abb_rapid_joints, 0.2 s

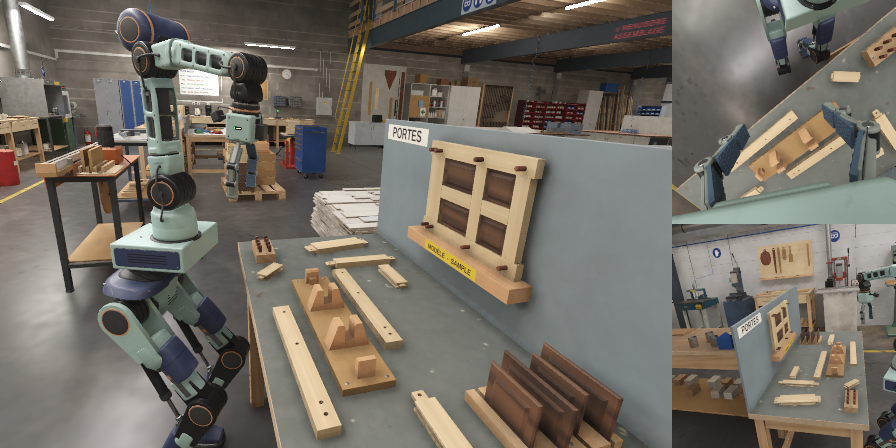R joints 5 -6 -24 105 -4 85 -26, 302 -177 356, -9 2 -100, 5 100 2, 118. Torso joints 324. Base. Camera 596 -1095 564, -6 95 -30, 100 7 4
MoveAbsJ [5.0,-6.2,-24.4,105.4,-3.8,85.3,-25.9], vmax, fine, tool0;
g_MoveTo 117.7;
Set_torso [323.6];
Set_base [0.0,0.0,0.0];

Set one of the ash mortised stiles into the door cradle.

MoveAbsJ [7.1,6.2,-26.4,97.2,-0.8,94.9,-23.4], vmax, fine, tool0;
g_MoveTo 77.8;
